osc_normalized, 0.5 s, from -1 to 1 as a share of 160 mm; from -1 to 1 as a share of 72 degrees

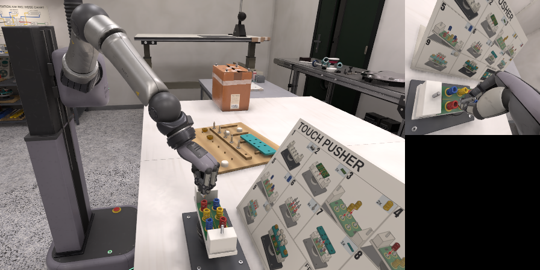R 407 -613 874, 0 0 -100, 73 -68 0, 0, tips 12 30 104, 13 46 106, 5 37 58, -8 35 51. Base. Camera 303 -1099 1220, 18 90 -39, 98 -19 2

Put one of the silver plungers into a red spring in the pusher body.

[-0.007, -0.009, -0.115, 0.000, 0.000, 0.000, 1.00, 0.000, 0.000, 0.000, 0.000, 0.000, 0.000, 0.000, 0.000, 0.000, 0.000, 0.000, 0.000, 0.000, 0.000, 0.000]
